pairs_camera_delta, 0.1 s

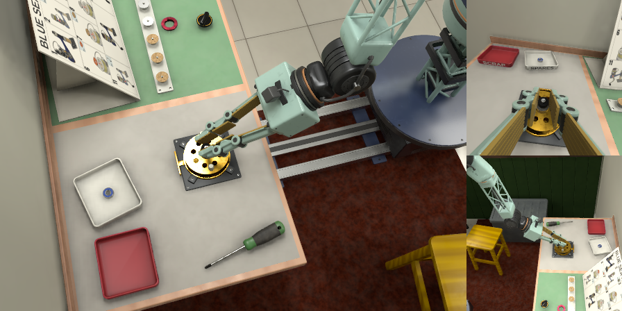R -53 -26 1065, -80 42 43, -26 -89 38, 23. Camera 1050, 3 -39 -92

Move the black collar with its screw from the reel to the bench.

position x=+0 y=-1 z=-3 grip=-23
